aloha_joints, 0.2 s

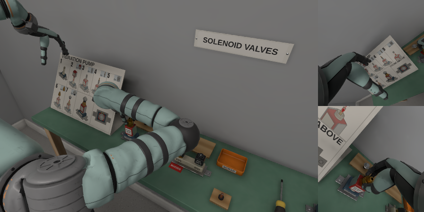R joints 80 42 -65 119 90 -125 139, 469 -56 102, 0 0 -100, 99 -14 0, 21, tips 13 21 104, 21 53 105, 5 56 105. L joints 150 78 -91 128 141 -109 124, 360 155 369, 0 0 -100, -98 -19 0, 81, tips 13 10 103, 18 -89 104, 3 -90 105. Torso joints 233. Base. Camera -1 -476 617, 70 41 -58, 52 -86 1
[2.611, 1.361, -1.586, 2.236, 2.459, -1.905, 2.161, 1.00, 0.013, 0.010, 0.103, 0.018, -0.089, 0.104, 0.003, -0.090, 0.105, 1.402, 0.729, -1.140, 2.085, 1.576, -2.185, 2.426, 0.26, 0.013, 0.021, 0.104, 0.021, 0.053, 0.105, 0.005, 0.056, 0.105, 0.233, 0.000, 0.000, 0.000]

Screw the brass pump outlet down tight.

[2.611, 1.361, -1.586, 2.236, 2.459, -1.905, 2.161, 1.00, 0.013, 0.010, 0.103, 0.018, -0.089, 0.104, 0.003, -0.090, 0.105, 1.237, 0.793, -0.978, 2.124, 1.390, -1.860, 1.760, 0.41, 0.013, 0.015, 0.104, 0.021, 0.062, 0.105, 0.005, 0.063, 0.105, 0.232, 0.000, 0.000, 0.000]
